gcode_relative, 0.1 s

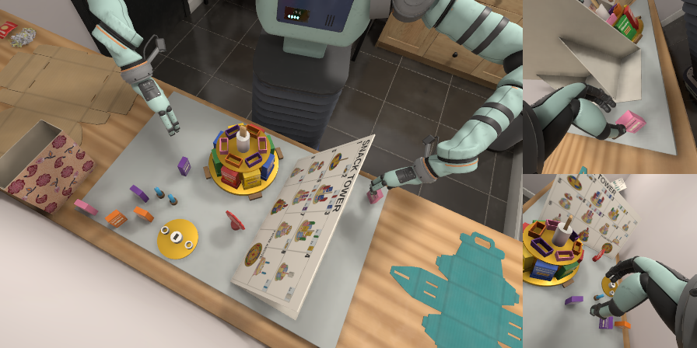R 458 -293 237, 0 0 -100, 71 70 0, 54, tips 12 6 105, 20 72 105, 5 72 105. L 451 291 98, 0 0 -100, -39 92 0, 34, tips 13 -16 104, 20 -62 105, 5 -63 105. Base. Camera 831 -9 825, -43 -5 -90, -20 98 4

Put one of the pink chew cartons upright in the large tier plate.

T1 G91 G1 X0.0 Y0.0 Z0.0 A0.0 B0.0 C0.0 S54.3
T2 G91 G1 X-1.0 Y-0.5 Z-5.0 A-0.1 B0.5 C-0.5 S23.8
